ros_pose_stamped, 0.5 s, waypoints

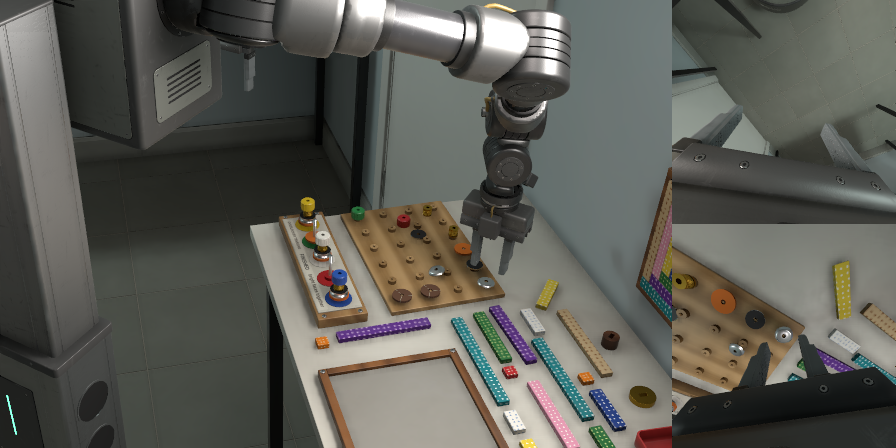R 459 -489 64, 0 0 -100, -1 -100 0, 40. L 633 172 170, 0 0 -100, 0 100 0, 110. Camera -801 -832 1010, 73 37 -57, 48 -88 3
right_pose: {position: {x: 0.4593, y: -0.4889, z: 0.0639}, orientation: {x: -1.000, y: 0.005, z: 0.000, w: 0.001}}
right_gripper: {position: 0.0400}
left_pose: {position: {x: 0.6328, y: 0.1724, z: 0.1704}, orientation: {x: 0.000, y: -1.000, z: 0.000, w: 0.000}}
left_gripper: {position: 0.1100}

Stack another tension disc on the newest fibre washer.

right_pose: {position: {x: 0.4592, y: -0.4886, z: 0.0282}, orientation: {x: -1.000, y: 0.005, z: 0.004, w: 0.000}}
